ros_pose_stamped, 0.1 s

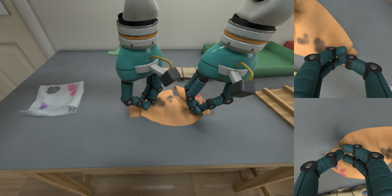R 382 -128 43, 1 9 -100, 13 99 9, 0, tips 0 -6 142, 12 6 145, -12 6 144. L 390 12 45, 1 -1 -100, -62 79 -2, 0, tips 0 -1 140, 12 -1 143, -12 -3 144. Base. Head 0 45. Camera 190 0 264, 71 0 -71, 0 -100 0
right_pose: {position: {x: 0.3816, y: -0.1283, z: 0.0431}, orientation: {x: 0.067, y: 0.997, z: 0.045, w: 0.002}}
right_gripper: {position: 0.0000}
right_thumb: {thumb_x: 0.0000, thumb_y: -0.0063, thumb_z: 0.1422}
right_index: {index_x: 0.0115, index_y: 0.0064, index_z: 0.1449}
right_middle: {middle_x: -0.0115, middle_y: 0.0062, middle_z: 0.1445}
left_pose: {position: {x: 0.3896, y: 0.0115, z: 0.0452}, orientation: {x: -0.327, y: 0.945, z: -0.007, w: 0.003}}
left_gripper: {position: 0.0000}
left_thumb: {thumb_x: 0.0000, thumb_y: -0.0010, thumb_z: 0.1401}
left_index: {index_x: 0.0115, index_y: -0.0011, index_z: 0.1428}
left_middle: {middle_x: -0.0115, middle_y: -0.0029, middle_z: 0.1437}
base: {forward: 0.0000, left: 0.0000, turn_left: 0.000}
head: {pan: 0.000, tilt: 0.785}

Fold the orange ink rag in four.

right_pose: {position: {x: 0.3806, y: -0.1286, z: 0.0551}, orientation: {x: 0.098, y: 0.995, z: 0.032, w: 0.000}}
right_thumb: {thumb_x: 0.0000, thumb_y: 0.0071, thumb_z: 0.1351}
right_index: {index_x: 0.0115, index_y: -0.0060, index_z: 0.1390}
right_middle: {middle_x: -0.0115, middle_y: -0.0043, middle_z: 0.1400}
left_pose: {position: {x: 0.3885, y: 0.0166, z: 0.0572}, orientation: {x: -0.335, y: 0.942, z: -0.002, w: 0.001}}
left_thumb: {thumb_x: 0.0000, thumb_y: -0.0090, thumb_z: 0.1351}
left_index: {index_x: 0.0115, index_y: 0.0064, index_z: 0.1388}
left_middle: {middle_x: -0.0115, middle_y: 0.0071, middle_z: 0.1387}
base: {forward: -0.0001, left: -0.0001, turn_left: 0.000}
